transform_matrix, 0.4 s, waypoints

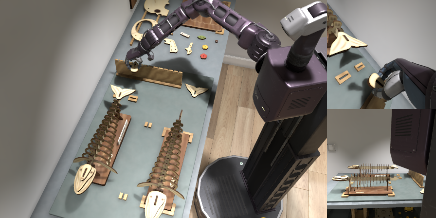R 521 -466 163, 0 0 -100, 97 -25 0, 26, tips 12 18 104, 20 57 106, 5 55 105, -9 36 47, -18 35 43. Base. Camera 604 593 1289, -12 -57 -81, -98 21 0
matrix: 0.253 0.967 0.002 0.521 0.967 -0.253 -0.001 -0.466 0.000 0.002 -1.000 0.163; gripper: 0.026; thumb: 0.012 0.018 0.104; index: 0.020 0.057 0.106; middle: 0.005 0.055 0.105; ring: -0.009 0.036 0.047; little: -0.018 0.035 0.043
base: 0.000 0.000 0.000

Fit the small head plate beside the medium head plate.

matrix: 0.250 0.968 -0.001 0.520 0.968 -0.250 0.000 -0.466 -0.001 -0.001 -1.000 0.217; gripper: 0.011; thumb: 0.014 0.035 0.100; index: 0.019 0.049 0.103; middle: 0.005 0.048 0.102
